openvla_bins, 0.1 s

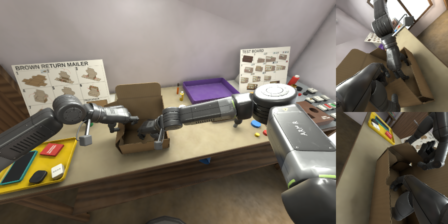R -88 130 623, 0 61 79, -95 -24 19, 49, tips 14 19 123, 23 83 125, 6 83 125, -10 40 65, -21 39 58. L -180 66 548, 0 51 86, -91 35 -21, 31, tips 16 -15 107, 16 -79 108, 6 -44 74, -10 -40 66, -21 -39 60. Base. Camera 542, 2 -73 -69

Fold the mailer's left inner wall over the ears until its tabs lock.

128 128 128 128 128 128 153 128 128 128 128 128 128 128 128 128 128 128 128 128 128 128 112 130 125 128 128 128 82 128 128 128 128 128 128 128 128 128 128 128 128 128 128 128 128 128 128
